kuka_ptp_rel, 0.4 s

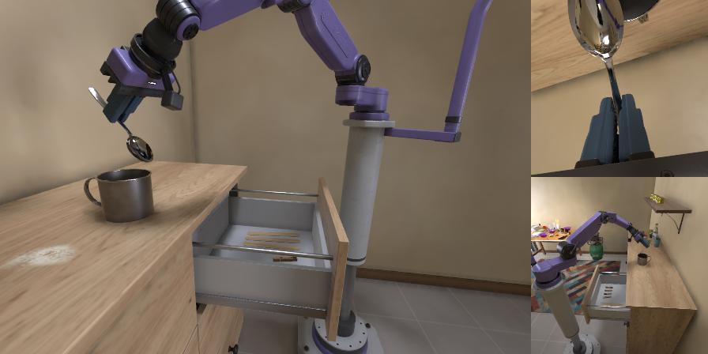R joints -3 -2 60 60 -59 53 99, 726 -92 991, 38 -65 -66, 87 50 0, 8. Camera 783 450 1000, -59 -76 -26, -80 61 3

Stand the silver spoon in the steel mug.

PTP_REL {A1 0.28, A2 0.36, A3 4.62, A4 -7.49, A5 -4.81, A6 -0.46, A7 0.91}
GRIP(0.4)
